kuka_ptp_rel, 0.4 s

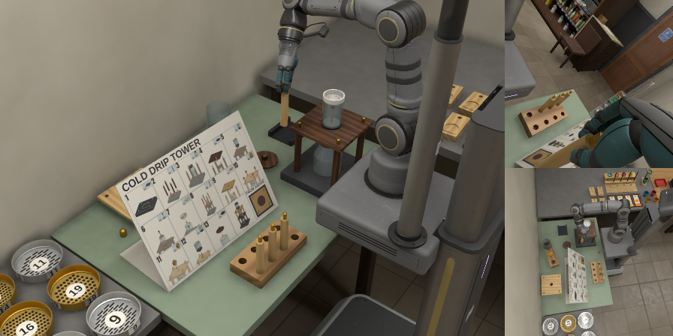R joints 13 4 3 102 35 94 -120, 368 48 362, -2 5 -100, -29 95 6, 14, tips 13 26 104, 17 52 106, 3 52 105. Torso joints 575. Base. Camera -425 1202 1237, 48 -61 -63, -79 -61 -1

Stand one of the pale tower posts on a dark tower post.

PTP_REL {A1 6.13, A2 5.35, A3 -5.32, A4 -6.37, A5 -1.00, A6 3.86, A7 -3.75}
GRIP(0.3)
